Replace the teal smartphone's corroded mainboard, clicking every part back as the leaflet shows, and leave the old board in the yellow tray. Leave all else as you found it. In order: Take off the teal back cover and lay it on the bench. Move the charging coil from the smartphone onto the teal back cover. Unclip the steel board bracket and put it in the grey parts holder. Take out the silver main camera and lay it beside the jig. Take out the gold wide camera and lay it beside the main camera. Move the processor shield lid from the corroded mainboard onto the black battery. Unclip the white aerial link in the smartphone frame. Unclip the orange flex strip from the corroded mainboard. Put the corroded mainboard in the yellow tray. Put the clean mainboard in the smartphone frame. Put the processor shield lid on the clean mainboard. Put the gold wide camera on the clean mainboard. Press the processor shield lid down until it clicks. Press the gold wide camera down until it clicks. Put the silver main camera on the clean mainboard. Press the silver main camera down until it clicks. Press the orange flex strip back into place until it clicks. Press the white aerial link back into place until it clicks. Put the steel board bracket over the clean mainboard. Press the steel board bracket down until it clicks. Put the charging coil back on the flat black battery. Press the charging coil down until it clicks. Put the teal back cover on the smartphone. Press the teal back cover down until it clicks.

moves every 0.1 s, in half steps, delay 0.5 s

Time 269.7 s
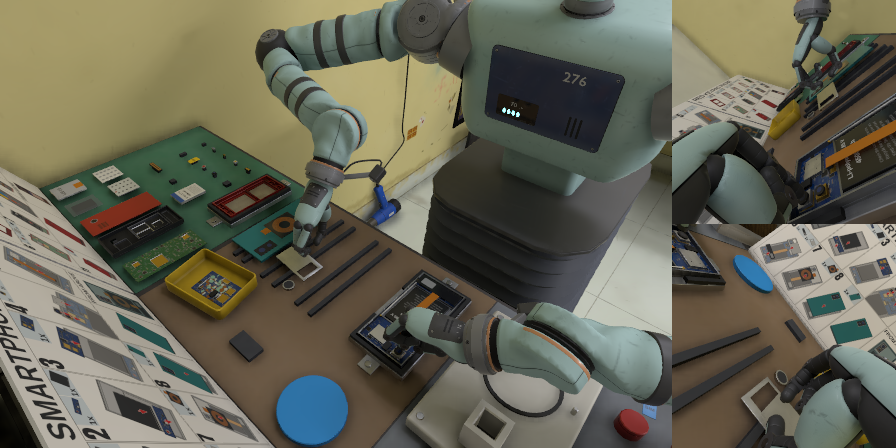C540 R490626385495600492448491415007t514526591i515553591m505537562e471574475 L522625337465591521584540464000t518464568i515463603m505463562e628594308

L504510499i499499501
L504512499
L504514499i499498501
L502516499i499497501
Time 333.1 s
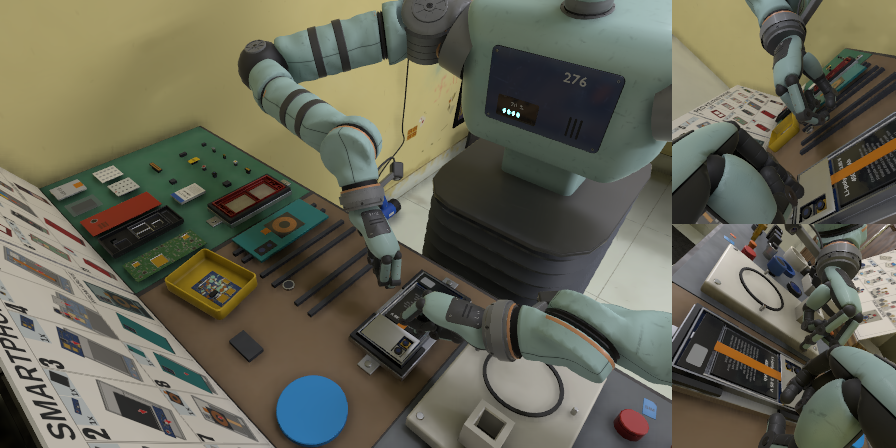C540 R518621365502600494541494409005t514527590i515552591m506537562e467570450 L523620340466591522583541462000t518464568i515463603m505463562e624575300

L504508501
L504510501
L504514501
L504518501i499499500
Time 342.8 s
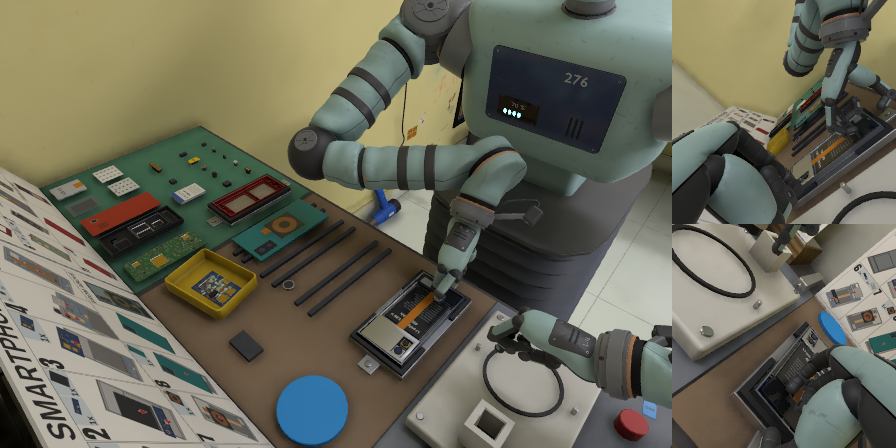C540 R545628365499600498438498422023t514515590i513565592m506537562e491594412 L551613328466590529575544451000t518463567i515460605m505463562e653566302

hold
R503496503
hold
Ri500496499
R506498505
R506498507
R506498507i501495498
R506498507
Ri501493498
Ri501492498
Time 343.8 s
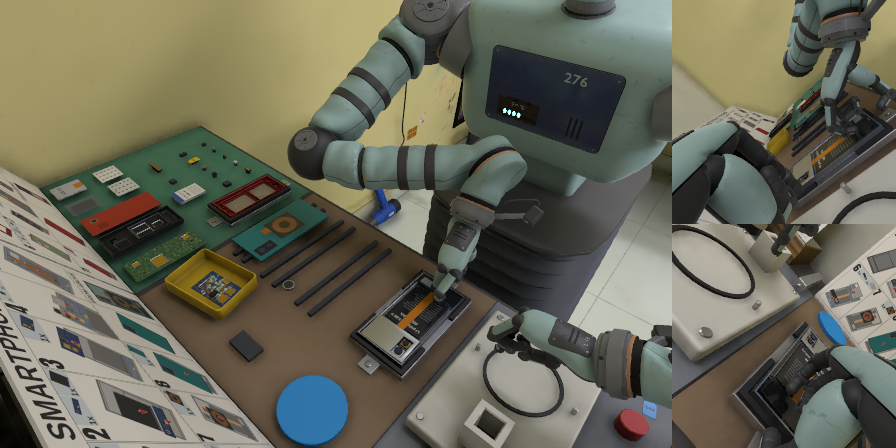C540 R545628365499600498438498422023t514515590i513565592m506537562e491594412 L551613328466590529575544451000t518463567i515460605m505463562e653566302

hold
Ri501491498
Ri501490498
hold
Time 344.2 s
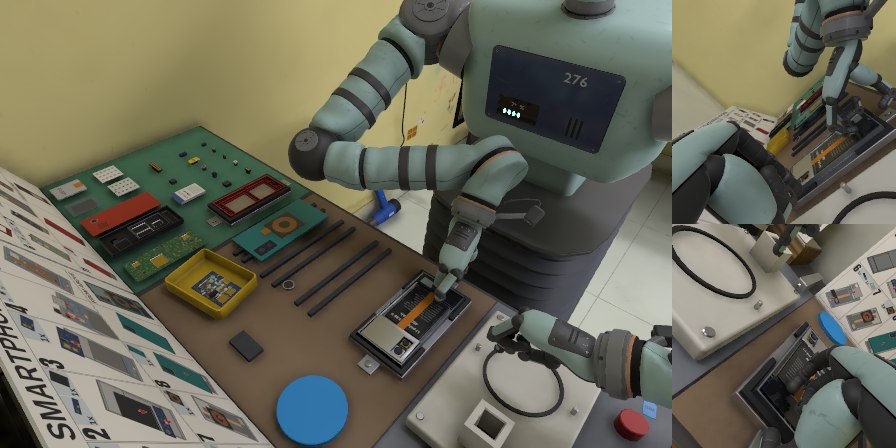C540 R545628365499600498438498422024t514515590i513566592m506537562e492594412 L551613328466590529575544451000t518463567i515460605m505463562e653566302

hold
Ri502489497 L486502517500504500500
L470510532502508501500
Ri502488497 L452518549503512503500
R506498507 L437524564504514505500
Ri502488496 L432526567504516505500e414548498
L437524564502516506500
Ri502487496 L457528546501510504500
L480530524501504502500
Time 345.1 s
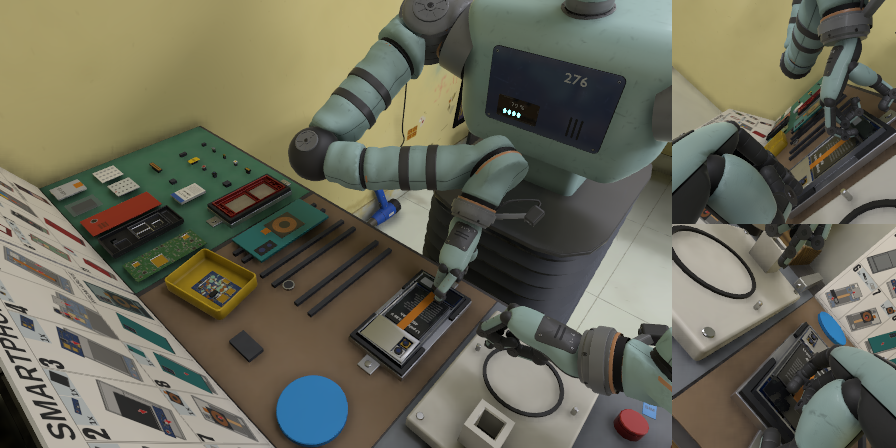C540 R545628365499600498438498422024t514515590i513566592m506537562e492594412 L546615332467589532573546448000t518463567i515460605m505463562e645572301

L495522512
Ri502487496 L502512506499500502500
L502506501
L501506502500500500500i500501500
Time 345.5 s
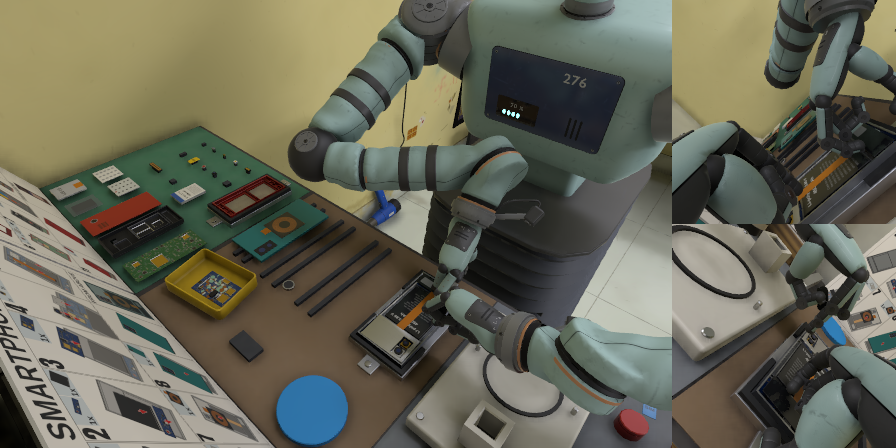C540 R545628365499600498438498422023t513515590i513565592m506537562e492594411 L533621345468587537565549442000t518463567i515460605m505463562e632580301

Ri502486495 L501508502
Ri501493497 L501512502
Ri499506502 L499516502i500501500
R496496499i498510504 L499518502
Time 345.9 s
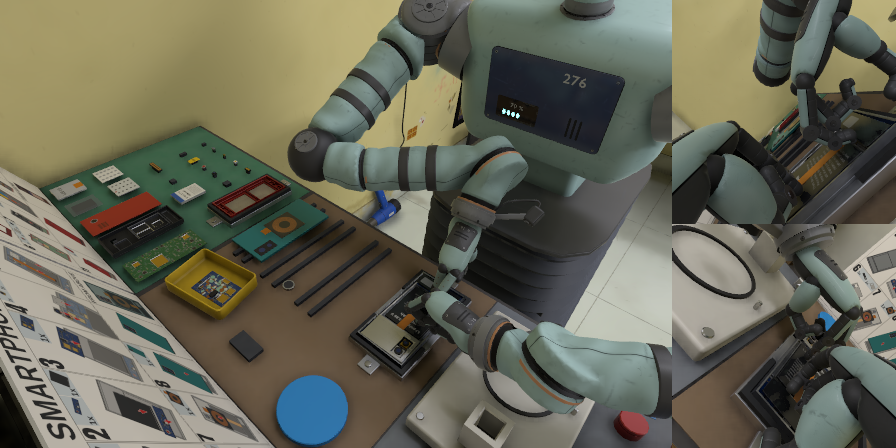C540 R545628365499600498438498422023t513515590i513565592m506537562e492594412 L531626348467586538563550441000t518463567i515460605m505463562e628585303

L499518504i500502499
R498498499i499505501
R498498501
Ri500501500 Li500501500
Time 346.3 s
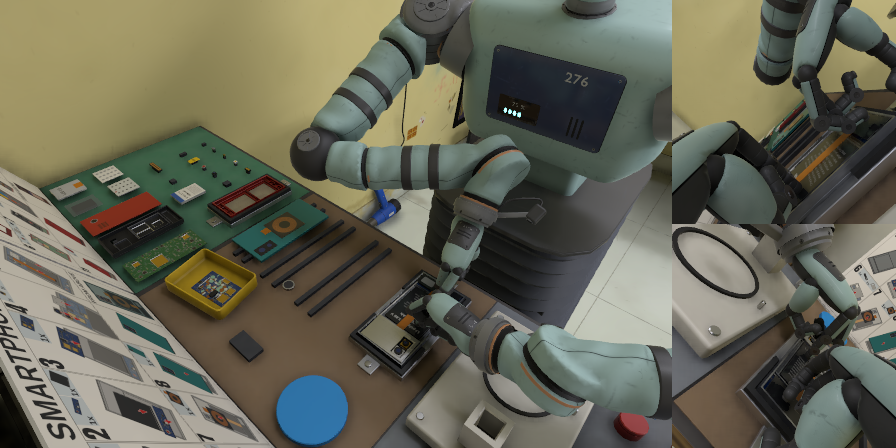C540 R546628366499600498438498422017t513515590i515553588m506537562e492594412 L531627348467586539563551441000t518463567i514459605m505463562e628586304

hold
hold
R498494501 Li500503499
hold
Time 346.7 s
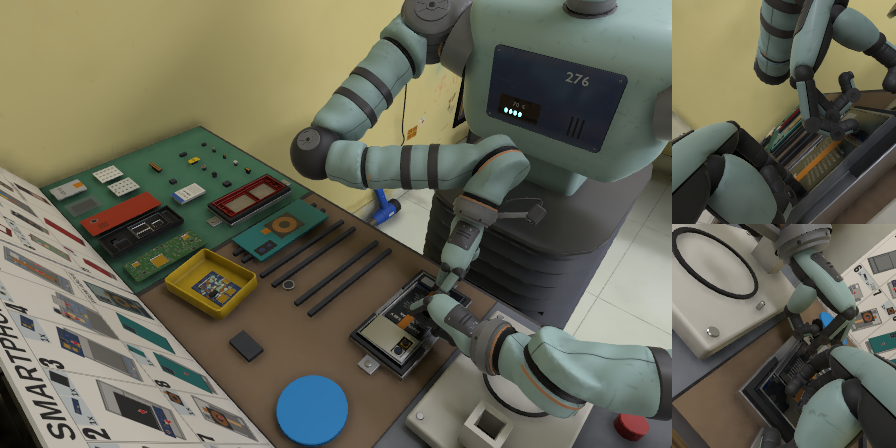C540 R546628366499600498438498422022t513515590i514563591m506537562e492594412 L531627348467586539563551441000t518463567i514459605m505463562e628587304

R499496502 Li501504499
Li501505498
hold
Li501506498
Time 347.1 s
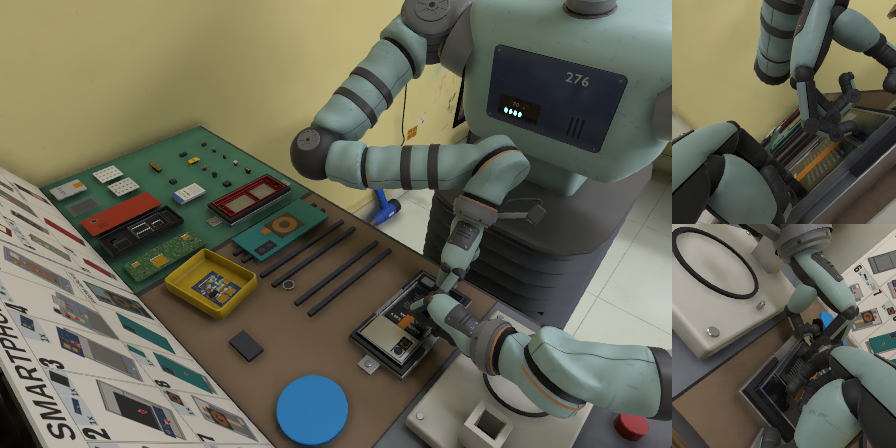C540 R546628366499600498438498422022t514515590i514564591m506537562e492594412 L531627348467586539563551441000t518463567i514458605m505463562e628587304

Li501505498
R498498501 Li500504499
R496498499 Li501506498
Li500504499
L499518502i501505498
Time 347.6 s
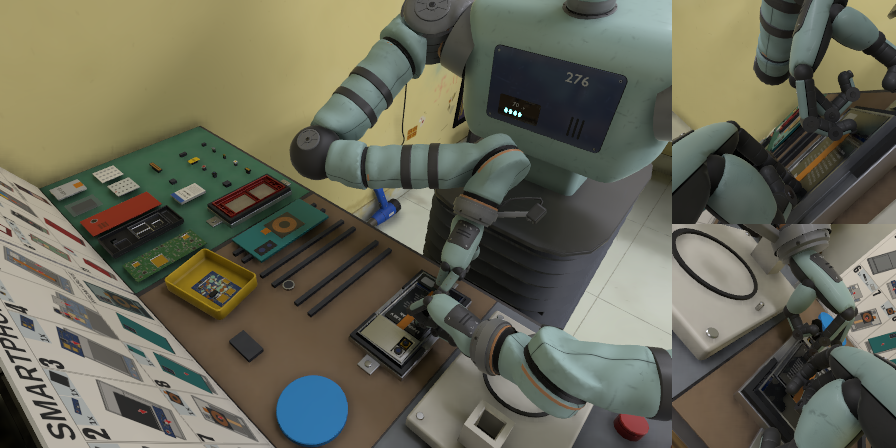C540 R546628366499600498438498422022t514515590i514564591m506537562e492594412 L531627348466586539563551441000t518463567i514458605m505463562e628587304

hold
Li501506498
R498498501
R495498497
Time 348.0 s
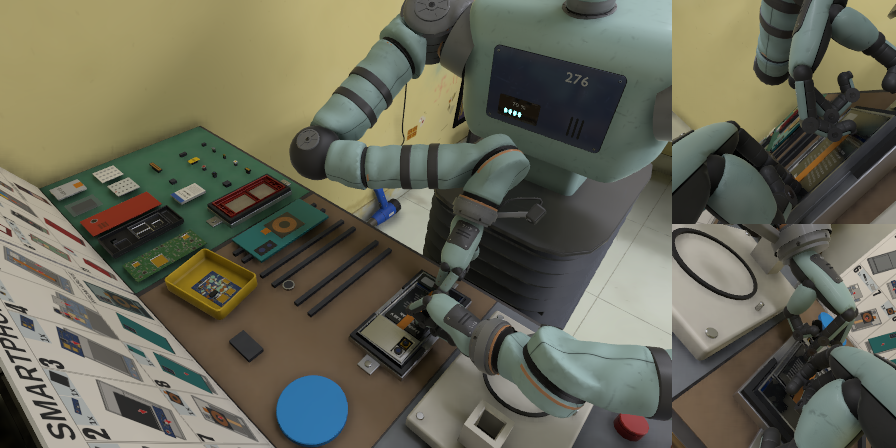C540 R545628365499600498438498422022t514515590i514564591m506537562e491594412 L531627348467586539563551441000t518463567i514459605m505463562e628587304

R494500495
R496502499 Li501505498
R499502502500498500500
R501500504
R503498503
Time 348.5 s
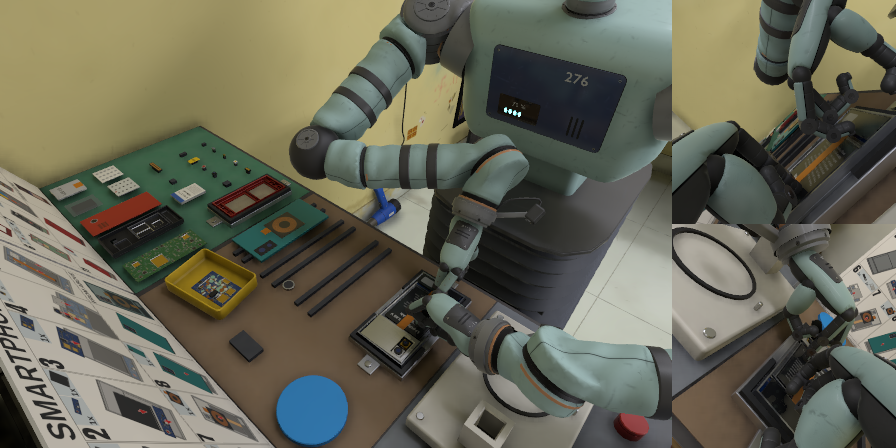C540 R545628365499600498438498422022t514515590i514564591m506537562e491594412 L531627348467586539563551441000t518463567i514459605m505463562e628587304

R503498503
R503498503
hold
hold
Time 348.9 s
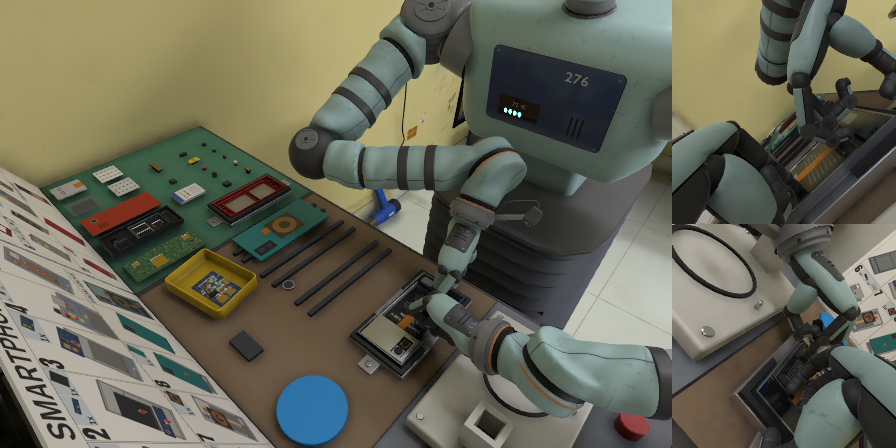C540 R545629365499600498439498421022t514515590i514564591m506537562e491594413 L531627348467586539563551441000t518463567i515460605m505463562e628587304

Ri500498500
hold
Li500504498
Li500504498
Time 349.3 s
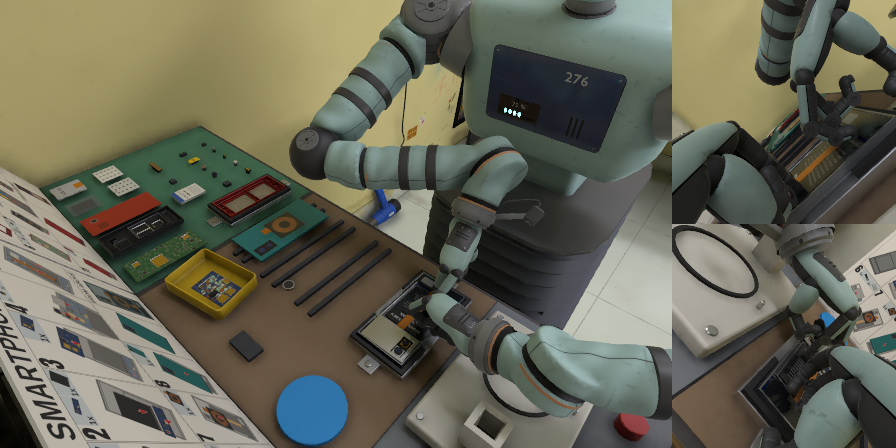C540 R545629365499600498439498421023t514515590i513565592m506537562e491595412 L531627348467586539563551441000t518463567i514460605m505463562e628587304

Ri500497499
R499496502
Li500503498
R501496502 Li500503498
Ri501496499 Li500503498
Li500502498
Li500502499
Li500501499
Li500501499
Ri501495499 Li500500499
R501496502
Ri499500500 Li499500499
Ri499503500 Li499499499
Li499499499
hold
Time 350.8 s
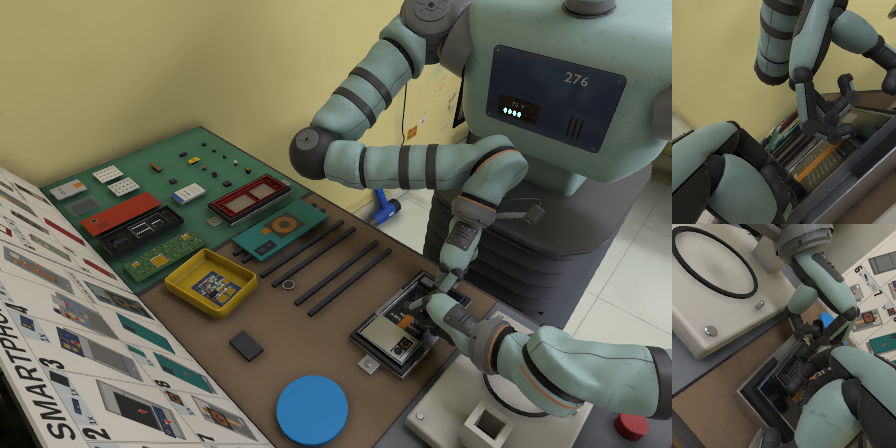C540 R545628365499600498439498421023t514515590i513565592m506537562e491594412 L531627348467586539563551441000t518463567i514459605m505463562e628587304

Li499499499
Li499499499
Li499499500
R499488502t498494501i499506501 Li499498500
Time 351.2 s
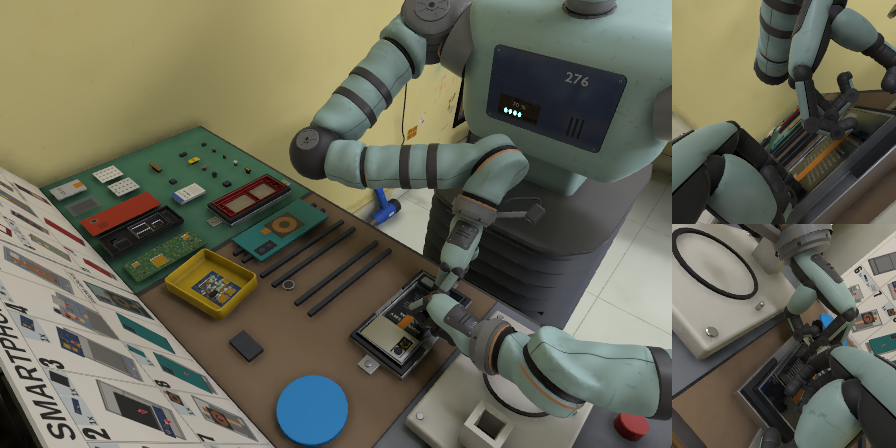C540 R546628366499600498439498421021t513515590i514562591m506537562e491594412 L531627348467586539563551441000t518463567i514459605m505463562e628587304

R497470503t499491504i499509504e489456476 L499514502i499498500
R486466508500494500500e473454493 L497510503i499498500
R468474518502480499500 L497508503i499498500
R452480528502468499500 L499504504i499498500
R445486534502466499500e446510603 L499502504
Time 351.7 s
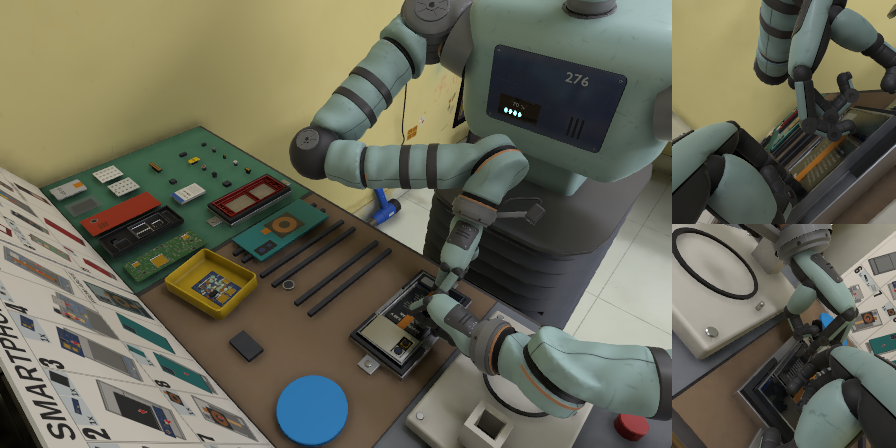C540 R546627366499600498439498421024t513514590i513565591m506537562e491593412 L531627348467586539563551441000t518463567i514458605m505463562e628587304

R451490531502470499500e455500596 L499500502i499497500
R465494523500476500500e468496576 L501498502i499496500
R475494515500480500500e488520568 Li499495500
R484490511500478500500e549606582 L501498502i499495500
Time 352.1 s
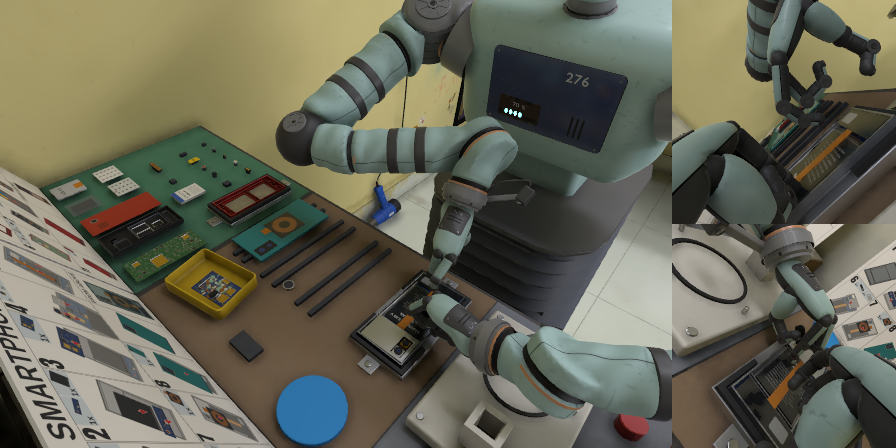C540 R539622369499600499450499413035t512507594i512572595m506537562e483588419 L531627348467586539563551441000t518463567i514458605m505463562e628586304

R475490515498476501500e612668599 L501496502
R452496528500476500500e649662599 L501494504i499495500
R438502539501472502500e639614579 L501486504
R431502543501468504500e562540570 L501470502i499498500
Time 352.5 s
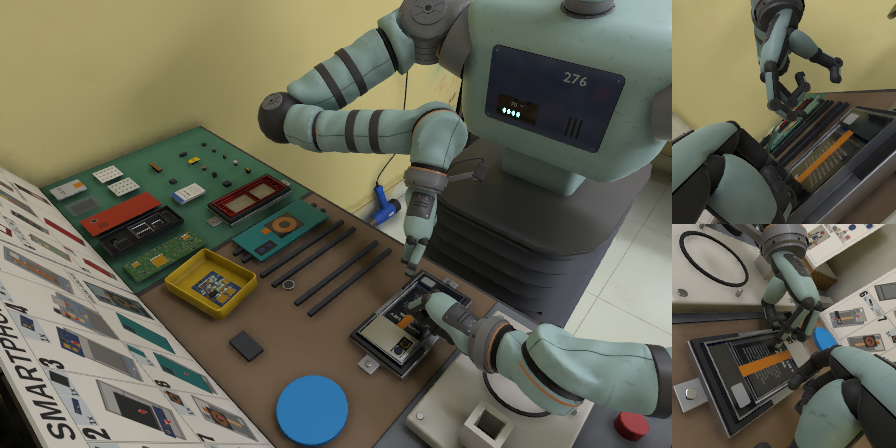C540 R530620374500600500468500405036t512506594i512572595m506537562e476590436 L531626348467586538563550441000t518463567i514459605m505463562e628586304

R427502544501466504500e495490570 L507466502500496500500i500501500
R423500545501466502500e478476567 L522474504499486498500
R423502545500466500500e480476560 L536486508497478497500
R425500544500464500500e481476549 L543492513496472495500
